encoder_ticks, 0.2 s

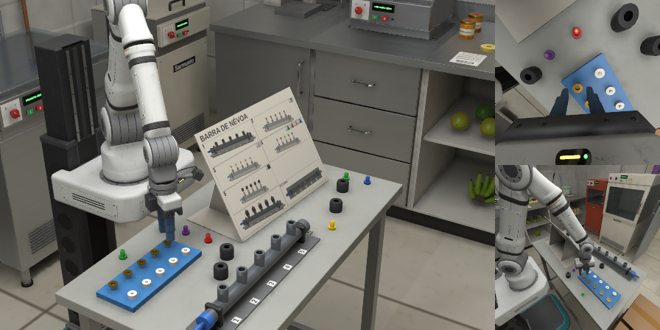R joints 35 17 132 0 32 -95, 367 -211 58, 0 1 -100, 87 -50 -1, 35. Torso joints 495. Camera 1303 -1326 987, -47 75 -46, 85 53 -1
2441,2236,3552,2051,2408,968,35,495

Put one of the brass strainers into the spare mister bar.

2443,2254,3555,2052,2387,966,35,495
